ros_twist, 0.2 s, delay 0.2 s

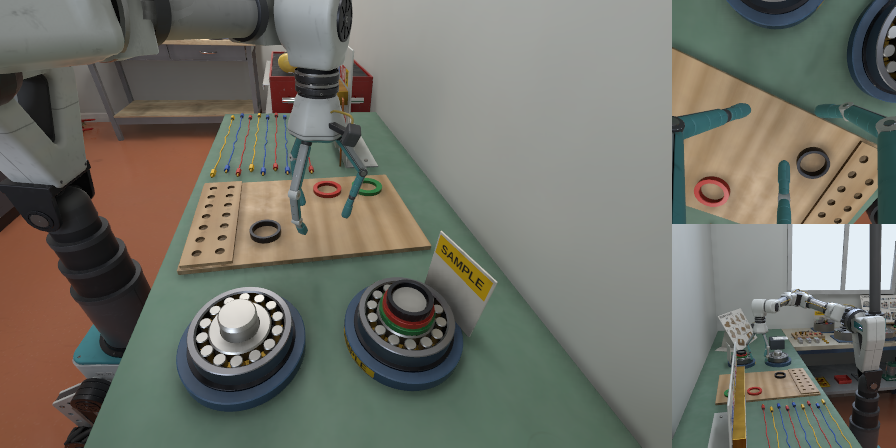R 572 -157 955, -1 0 -100, -100 -7 1, 85, tips 0 -51 199, 41 24 199, -42 24 199. Base. Camera 577 -606 1270, 5 80 -60, 100 -4 3

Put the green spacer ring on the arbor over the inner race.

twist: {linear: {x: 0.105, y: 0.202, z: -0.001}, angular: {x: 0.00, y: 0.00, z: 0.00}}
gripper: {position: 0.093}
thumb: {thumb_x: 0.000, thumb_y: 0.000, thumb_z: 0.000}
index: {index_x: 0.000, index_y: 0.000, index_z: 0.000}
middle: {middle_x: 0.000, middle_y: 0.000, middle_z: 0.000}
cmd_vel: {linear: {x: 0.000, y: 0.000}, angular: {z: 0.00}}
